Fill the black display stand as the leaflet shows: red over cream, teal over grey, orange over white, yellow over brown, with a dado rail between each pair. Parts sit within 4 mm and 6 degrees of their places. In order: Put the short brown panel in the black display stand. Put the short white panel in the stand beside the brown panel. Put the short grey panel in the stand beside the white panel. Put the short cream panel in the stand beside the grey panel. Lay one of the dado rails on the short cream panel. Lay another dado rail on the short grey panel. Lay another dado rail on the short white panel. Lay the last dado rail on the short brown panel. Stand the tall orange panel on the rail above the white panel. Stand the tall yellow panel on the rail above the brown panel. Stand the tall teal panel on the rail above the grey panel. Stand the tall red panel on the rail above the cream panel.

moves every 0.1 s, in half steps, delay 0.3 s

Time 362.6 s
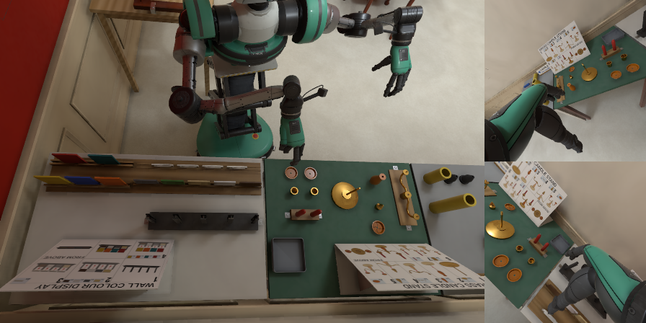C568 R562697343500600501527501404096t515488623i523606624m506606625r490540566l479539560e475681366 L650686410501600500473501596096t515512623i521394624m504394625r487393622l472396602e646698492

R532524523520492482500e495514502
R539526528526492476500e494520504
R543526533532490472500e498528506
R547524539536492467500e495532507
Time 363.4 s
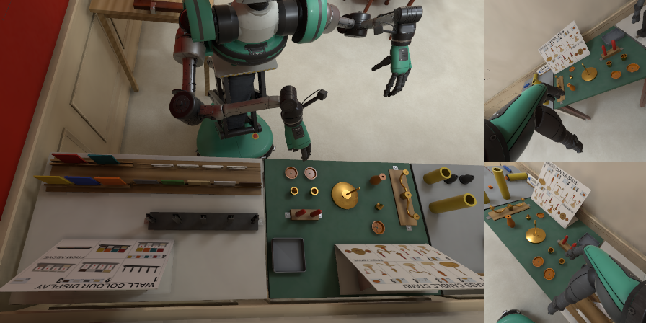C568 R575705353523593530539519410096t515488623i523606624m506606625r490540566l479539560e474688367 L650686410501600500473501596096t515512623i521394624m504394625r487393622l472396602e646698492

R548464544564506445500e486542514
R542444535569510441500e483540517
R530424522575512438500e480538518
R517406506581516439500e478536517
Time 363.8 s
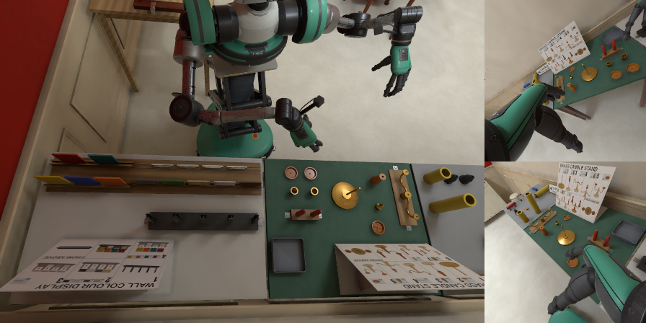C568 R587703365548564560550536421096t515488623i523606624m506606625r490541566l479539560e473696369 L650686410501600500473501596096t515512623i521394624m504394625r487393622l472396602e646698492

R501394487587520439500e475532516
R483384466592522438500e470526517
R465384446595524442500e468522516
R449394431598524445500e466518515
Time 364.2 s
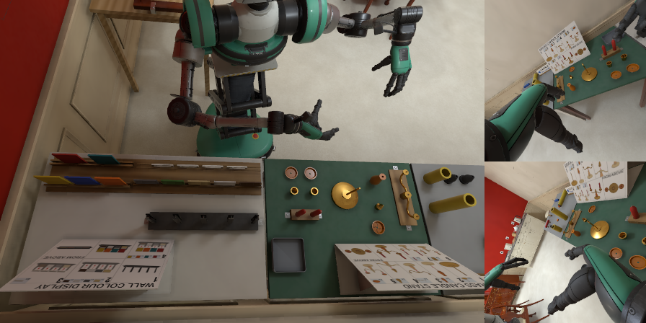C568 R595687370568503573562549439096t515488623i523606624m506606625r490541566l479539560e469703373 L650686410501600500473501596096t515512623i521394624m504394625r487393622l472396602e646698492

R437412418600522450500e466514515
R431436405603522453500e466510515
R427466400607524459500e467508513
R426502397612524465500e467508513
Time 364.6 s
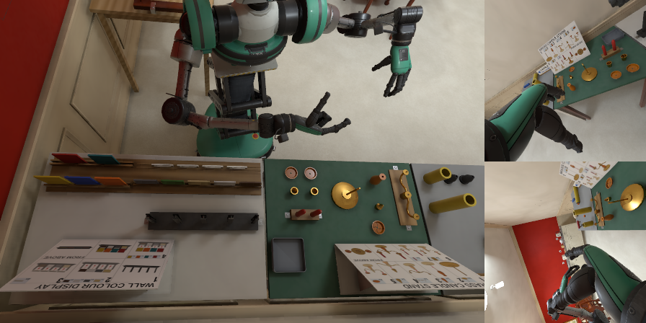C568 R589661359566436540575554463096t515488623i523606624m506606625r490541566l479539560e463707375 L650686410501600500473501596096t515512623i521394624m504394625r487393622l472396602e646698492

R426532401617522467500e468506511
R431564410623522469500e472504511
R436594427626522471500e479502509
R440612445629526470500e487500506
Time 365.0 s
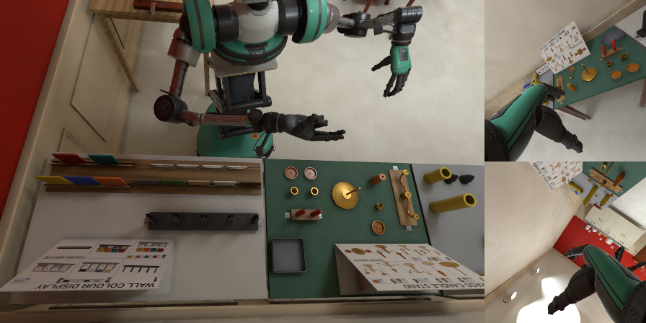C568 R574653336545415471586549489096t515488623i523606624m506606625r490541566l479539560e456708378 L650686410501600500473501596096t515512623i521394624m504394625r487393622l472396602e646698492

R445620464627530463500e497500503
R452616480619536457500e507502498
R459598491604542456500e515502495
R464580499592546456500e522504493
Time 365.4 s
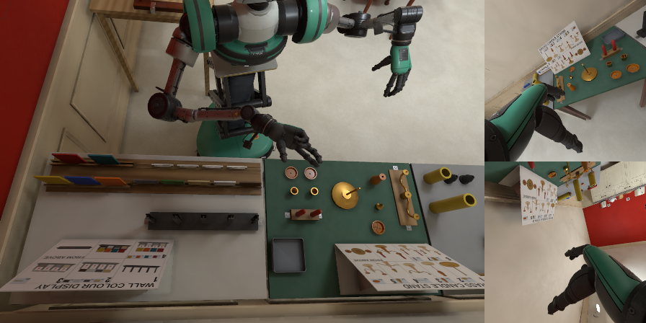C568 R559672318521465409595529511096t515488623i523606624m506606625r490541566l479539560e451708380 L650686410501600500473501596096t515512623i521394624m504394625r487393622l472396602e646698492

R471564504579550455500e524502492
R476558506570554456500e526502493
R480548507561554459500e526502493
R481540510553554460500e526504495
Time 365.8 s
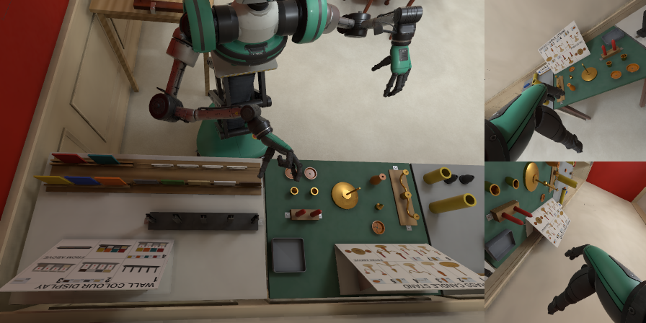C568 R549696315495537407600495493096t515488623i523606624m506606625r490541566l479539560e453709379 L650686410501600500473501596096t515512623i521394624m504394625r487393622l472396602e646698492

R483534511548556463500e525504497
R487528512543556465500e525502497
R489526513538554467500e523500496
R491524514534550472500e520502497
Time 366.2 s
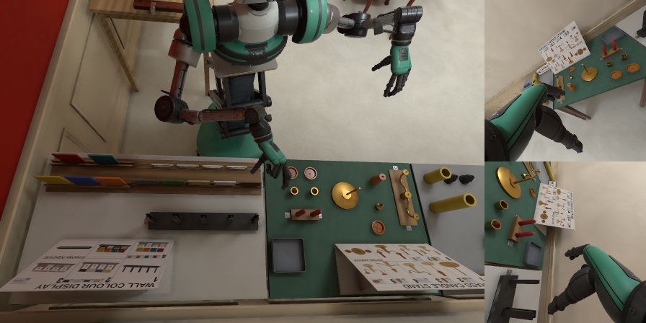C568 R544708318483577438585480451096t515488623i523606624m506606625r490541566l479539560e457710378 L650686410501600500473501596096t515512623i521394624m504394625r487393622l472396602e646698492

R491518514529548475500e519502496
R491514512526546478500e519500496
R491512512522542481500e517500496
R494510511519538484500e514500497
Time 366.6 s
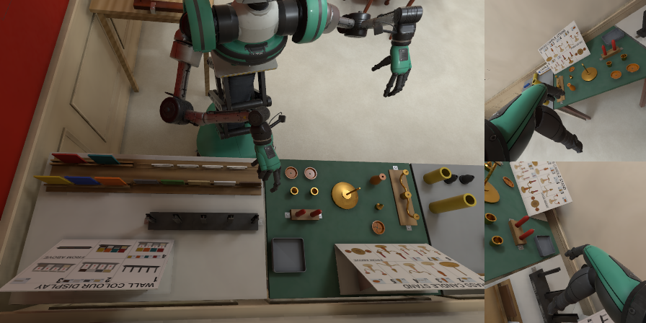C568 R542715322485594470554482418096t515488623i523606624m506606625r490541566l479539560e462710378 L650686410501600500473501596096t515512623i521394624m504394625r487393622l472396602e646698492

R496508511516534487500e513500499
R495506509512530490500e513500499
R495506507512526492500e509500499
R495506507509520493500e507500498
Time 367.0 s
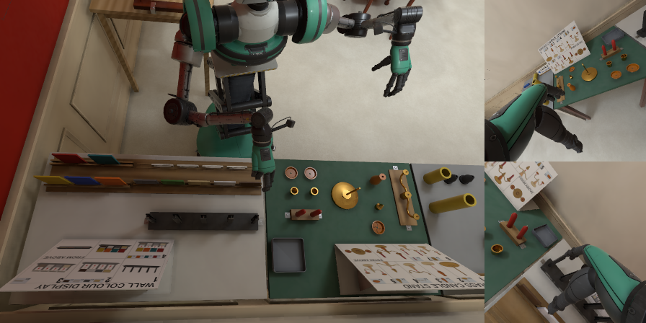C568 R541718325493599489525491403096t515488623i523606624m506606625r490541566l479539560e465711377 L650686410501600500473501596096t515512623i521394624m504394625r487393622l472396602e646698492

R499502504506514496500e504500500
R499500504503508497500
R499500502
R499500502500502500500
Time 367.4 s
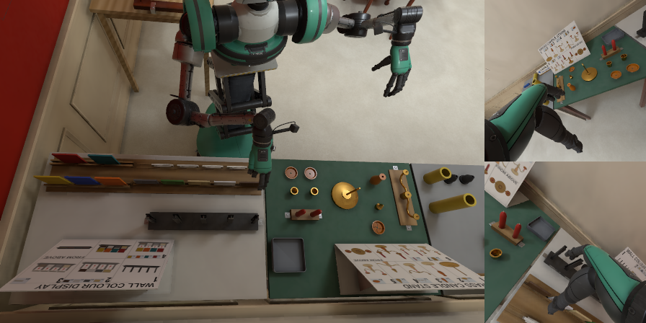C568 R540719327499600498506498400096t515488623i523606624m506606625r490541566l479539560e467711377 L650686410501600500473501596096t515512623i521394624m504394625r487393622l472396602e646698492

hold
hold
hold
R498522499t500505501i500491501m500494500 L494500498500508500500t500496501i500505501m500505500r500505500l500503502
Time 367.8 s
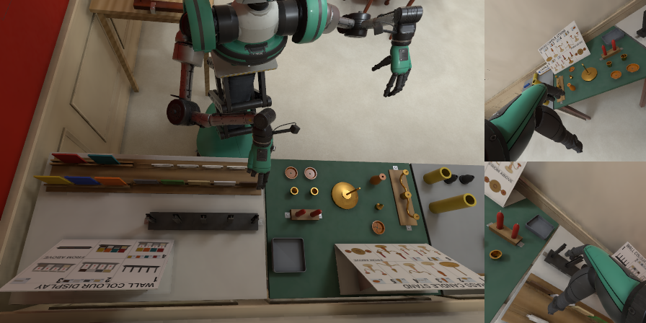C568 R540719327500600500501500400096t515488623i523606624m506606625r490541566l479539560e468711377 L650686410501600500473501596096t515512623i521394624m504394625r487393622l472396602e646698492

R498548499t500511501i500486501m500489500 L487502495500516500500
R498582499t500511501i500486500m500488500 L479504492500526500500i500505501m500505500r500505500l500503502
R500602500t500513500i501489500m500488500 L474506490500534500500t500496501m500501500r500503500l500502501
R500612500t500512500i501488500m500488500 L470508489500538500500t500490502i500505501m500501500
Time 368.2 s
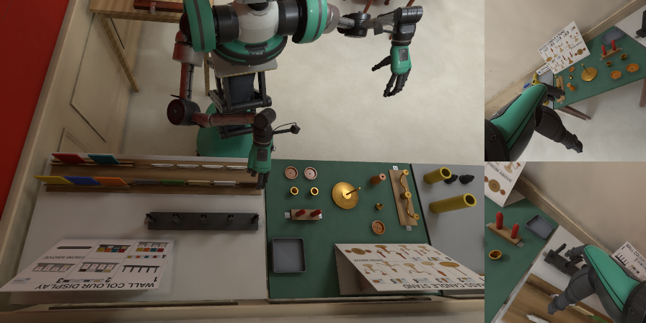C568 R540721327500600500501500400096t515489623i523603625m506605625r490541566l479539560e467711377 L650686409501600500475501597096t515511623i521396625m504395625r487394622l472396603e646698492

R500606500500498500500t500512500i500487500m500488500e481528527 L468508488499538502500t500497501i500501500m500501500
R498584499t500513500i500488500m500488500e485518518 L470508489499538502500t500493501i500503500m500503500
R498558499500500500500t500511500i500489500m500488500 L470506489499540502500t500504499i500498499m500501500
R499530502t500510500i500495500m500488500 L470506489500540500500
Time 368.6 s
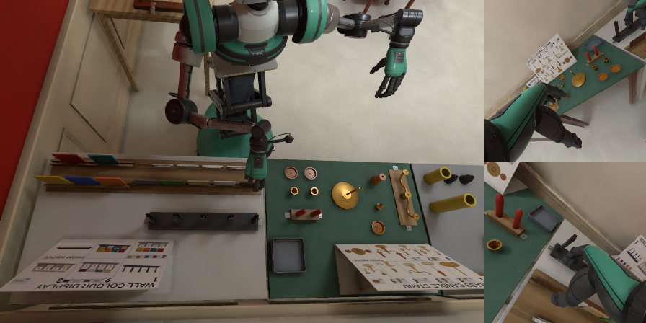C568 R540740327500600500501500400067t515505624i524585625m506589625r490541566l479539560e464718383 L645687408501600500497500600090t515505625i521401626m504399625r488400622l472400605e646699491

Rt500508500i500496500m500495500 L468508488500540500500
Rt500503500m500496500 L468508488499538502500i500499500
Rt500503500 L469508491499538502500
Rt500505499i499497499m500495499r500500499 L472506489499538502500
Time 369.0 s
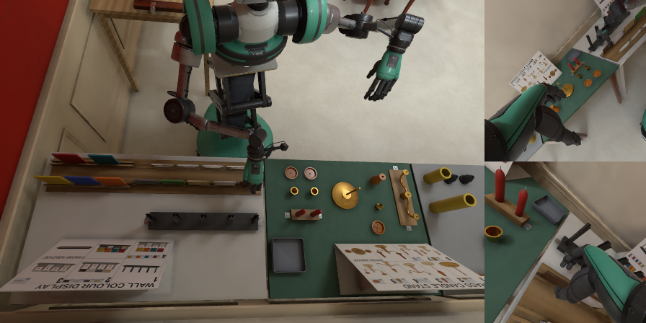C568 R540753327500600501502501400038t515519624i524571625m506573625r490541566l479539560e462722386 L638689405501600500525500597088t515504625i521402625m504401625r488400622l472400605e647697489

Rt500501500i500499500m500499500r500499500 L472506489499534502500
L478506492500528500500
Rt500499500 L485504494498520499500
Ri500501500 L493500497
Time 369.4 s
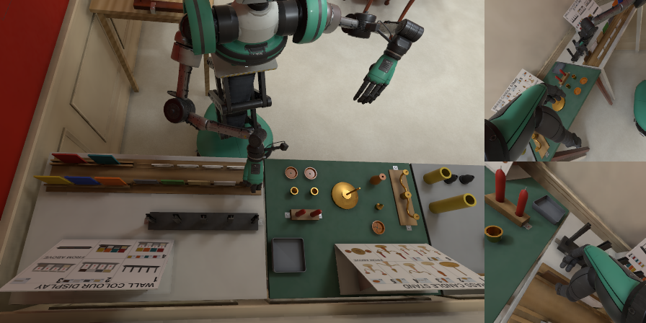C568 R540753327500600500502500400030t515524624i524569625m506569625r490541566l479539560e462722386 L632691403500600500551500586090t515506625i521401625m504401625r488400622l472400605e649694487

Rr500501500 Le500494504
hold
R500500500
hold
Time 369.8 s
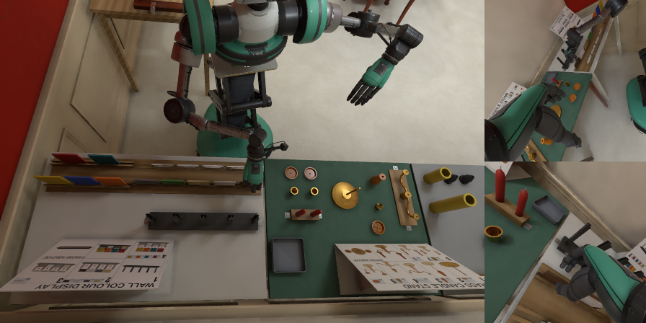C568 R540753327500600500502500400029t515525624i524569625m506569625r490540566l479539560e462722386 L629692401500600500563500578090t515506625i521401625m504401625r488400622l472400605e650692486

Re512516513 L500500500
Re524532528
Re531540537
Re531536535
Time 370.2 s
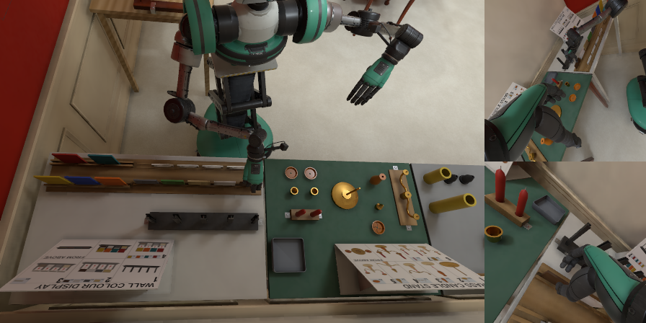C568 R540753327500600500502500400029t515525624i524569625m506569625r490540566l479539560e462722386 L629692402500600500563500578090t515506625i521401625m504401625r488400622l472400605e650691487

hold
hold
hold
hold
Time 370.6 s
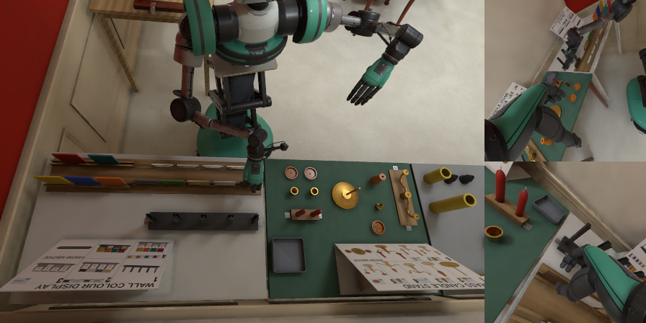C568 R540753327500600500502500400030t515525624i524570625m506569625r490540566l479539560e467728393 L629692402500600500563500578090t515506625i521401625m504401625r488400622l472400605e650691487

R501514498t500504500i500495500m500495500
R500528496
R499536497i500495500m500495500
R498530499t500503500i500495500m500495500
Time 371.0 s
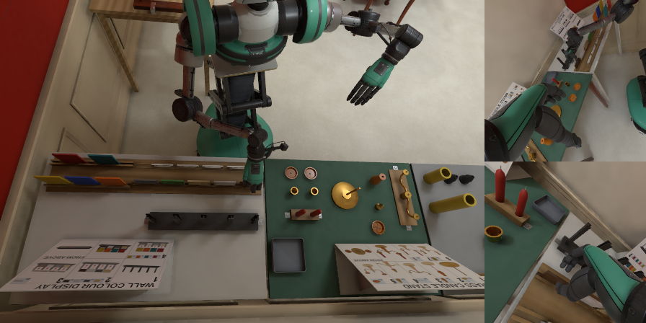C568 R540753327500600500502500400029t515525624i524569625m506569625r490540566l479539560e468729393 L629692401500600500563500578090t515506625i521401625m504401625r488400622l472400605e650691487

R499520502t500503500i500495500m500495500
Rt500503500i500495500m500495500
R500500500t500503500i500495500m500495500
Rt500503500i500495500m500495500
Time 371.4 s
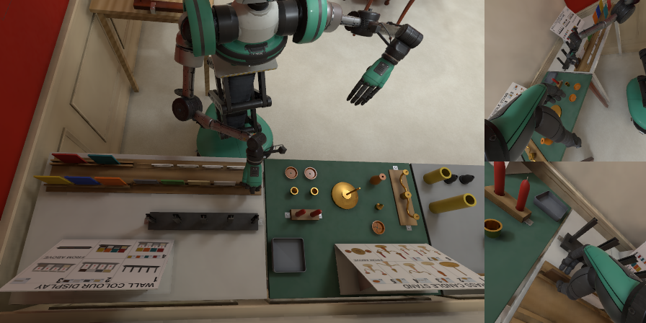C568 R540760327500600500502500400018t515529624i524562625m506562626r490540566l479539560e468730395 L629692401500600500563500578090t515506625i521401625m504401625r488400622l472400605e650691487

Rt500504500i500495500m500495500
Rt500504500i500495500m500494500
Rt500504501i500495500
Rt500501500i500499500m500499499
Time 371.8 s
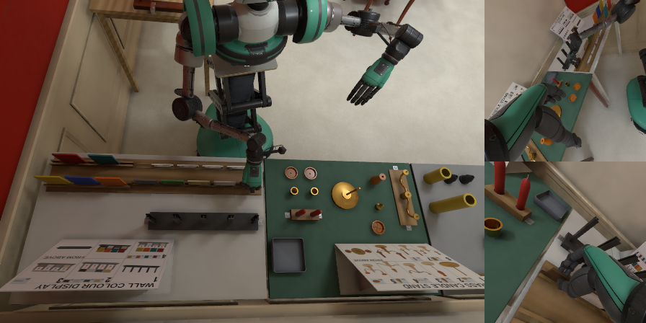C568 R540760327500600500502500400008t515533624i524556626m506556626r490540566l479539560e468730395 L629692402500600500563500578090t515506625i521401625m504401625r488400622l472400605e650691487

Rt500507497i499497498m500497497r500500499l500500499
Rt501514494i498495497m500494496r500500497l500500497
R500496500t502517494i498493497m499492496l501500497
R500476500r500500497
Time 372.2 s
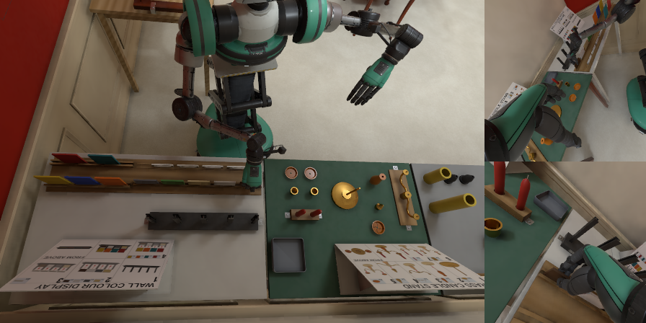C568 R540760327500600500502500400004t515534625i524553626m506553626r490540566l479539560e468730395 L629692402500600500563500578090t515506625i521401625m504401625r488400622l472400605e650691487

R500448500i498493497r500500497l501501498
R500418500t501515495i498492497l501501498
R493402497r500500497l500500498
R462412481r500500497l500500498
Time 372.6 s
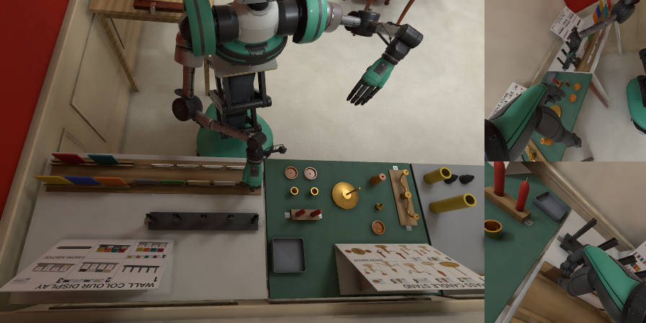C568 R540757327500600500501500400001t515536624i524553625m506552625r490540563l479539556e468730395 L629692401500600500563500578090t515506625i521401625m504401625r488400622l472400605e650691487

R427434466
R398456453r500501497l500501498
R388466447
R382472445
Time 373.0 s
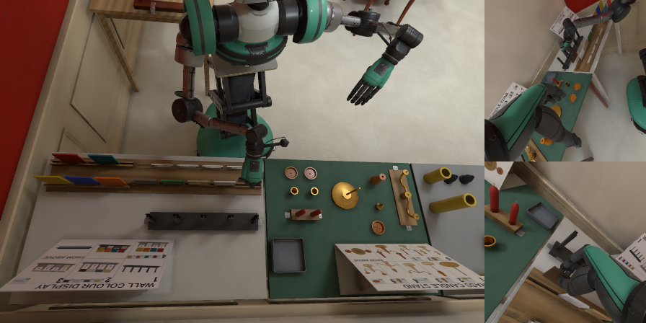C568 R535740324500600500502500400001t515536624i523552625m505552625r490540559l479540554e468726390 L629692402500600500563500578090t515506625i521401625m504401625r488400622l472400605e650691487

R382472445r500501499l500501499
R384472445e439472498
R384474445e443468498
R382472445r499501499
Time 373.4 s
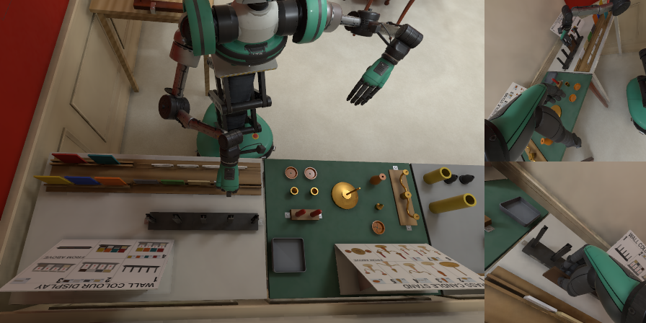C568 R512733313500600500502500400001t515536624i523552625m505552625r490541557l478541552e456723389 L628692401500600500563500578090t515506625i521401625m504401625r488400622l472400605e650691487

R384472445
R384472445
R384472445
R389474447
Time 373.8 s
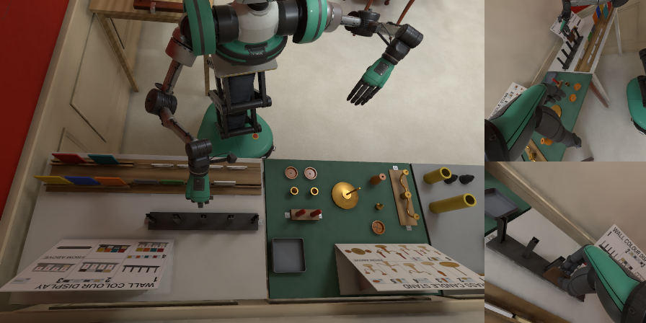C568 R488728302500600500502500400001t515536624i523552625m505552625r490542556l478542551e445717389 L629692401500600499563500578090t515506625i521401625m504401625r488400622l472400605e650691487

R400478454
R425494465
R455510479
R482514491
